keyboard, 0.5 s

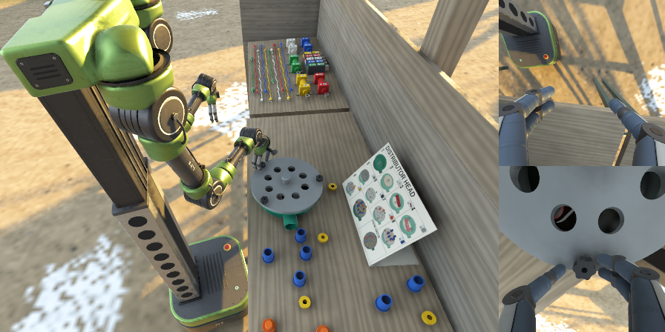R -2 944 924, 1 100 1, -59 1 -81, 46, tips 0 -32 145, 12 31 146, -12 31 147. L -248 851 1218, 0 100 -1, -5 1 100, 79, tips 0 49 145, 12 -47 147, -12 -48 147. Base. Camera 1888, -5 72 69, 100 7 0

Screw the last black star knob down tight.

R> a2 f2 s2 k1 j1 x36 thumb 0 17 0 index 0 -17 0 middle 0 -17 0
